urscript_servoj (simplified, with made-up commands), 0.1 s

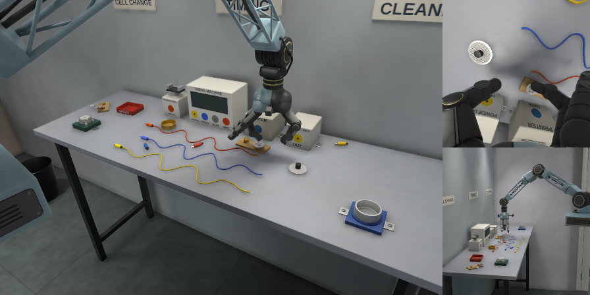R joints 24 56 23 84 -27 45 -106, 822 -125 74, 0 0 -100, -42 91 0, 57, tips 0 -42 166, 30 123 159, 0 39 167, -30 123 159. Torso joints 612. Camera 83 -614 578, 62 59 -52, 67 -74 -5
servoj([0.4117, 0.9805, 0.3930, 1.4617, -0.4648, 0.7906, -1.8484])
rq_move(159)
set_thumb([0.000, -0.042, 0.166])
set_index([0.030, 0.123, 0.159])
set_middle([0.000, 0.039, 0.167])
set_ring([-0.030, 0.123, 0.159])
set_torso([0.612])

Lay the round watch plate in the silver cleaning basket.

servoj([0.3695, 0.9884, 0.4009, 1.4526, -0.4736, 0.7912, -1.8416])
rq_move(157)
set_index([0.030, 0.125, 0.157])
set_middle([0.000, 0.040, 0.167])
set_ring([-0.030, 0.125, 0.157])
